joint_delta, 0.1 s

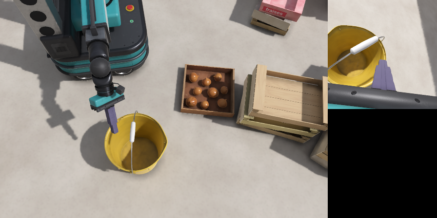R joints 87 97 43 -1 -59 143, 78 -726 407, 1 -62 -78, -77 -50 39, 0. Torso joints 26. Camera 221 -1122 1452, 6 40 -91, 99 -15 0

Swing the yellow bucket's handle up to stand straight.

R502501500500499498500
